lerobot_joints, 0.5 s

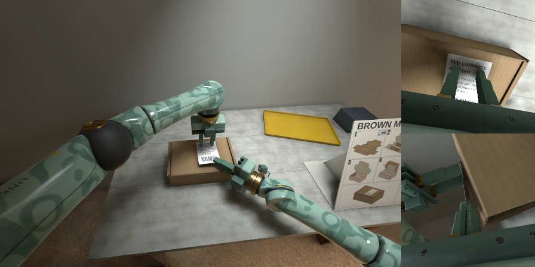R joints 12 42 -40 115 39 -4 92, 467 -97 97, 69 71 -11, -15 -1 -99, 0. L joints 85 -12 -83 43 107 -106 88, 553 -70 100, 0 1 -100, 0 -100 -1, 29. Torso joints 302. Base. Head -6 46. Camera 161 -8 559, 69 -7 -72, -10 -100 0
{"right_j1.pos": 11.8, "right_j2.pos": 42.3, "right_j3.pos": -40.0, "right_j4.pos": 114.5, "right_j5.pos": 39.0, "right_j6.pos": -4.1, "right_j7.pos": 92.0, "right_grip.pos": 0, "left_j1.pos": 85.0, "left_j2.pos": -12.3, "left_j3.pos": -83.3, "left_j4.pos": 43.1, "left_j5.pos": 107.1, "left_j6.pos": -105.6, "left_j7.pos": 88.5, "left_grip.pos": 26, "t1.pos": 301.7, "forward.pos": 0.0, "left.pos": 0.0, "turn_left.pos": 0.0, "pan.pos": -5.7, "tilt.pos": 45.8}

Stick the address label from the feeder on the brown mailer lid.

{"right_j1.pos": 12.0, "right_j2.pos": 42.3, "right_j3.pos": -40.1, "right_j4.pos": 114.4, "right_j5.pos": 39.2, "right_j6.pos": -4.1, "right_j7.pos": 92.1, "right_grip.pos": 0, "left_j1.pos": 83.5, "left_j2.pos": -13.5, "left_j3.pos": -83.6, "left_j4.pos": 40.3, "left_j5.pos": 105.1, "left_j6.pos": -103.4, "left_j7.pos": 86.5, "left_grip.pos": 26, "t1.pos": 301.3, "forward.pos": 0.0, "left.pos": 0.1, "turn_left.pos": 0.0, "pan.pos": -5.7, "tilt.pos": 45.8}
